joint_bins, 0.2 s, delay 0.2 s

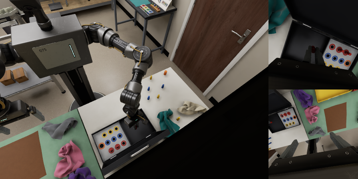R joints 143 8 -132 79 -73 57 149, 547 -175 1304, 0 0 -100, 0 -100 0, 110. L joints 96 28 -110 81 -68 -6 156, 649 270 964, 25 6 -97, 23 -97 -1, 13. Torso joints 790. Base. Camera 880 98 1835, -47 28 -84, 45 89 5

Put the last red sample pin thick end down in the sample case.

128 128 128 128 128 128 128 255 123 109 129 106 131 132 117 23 128 128 128 128
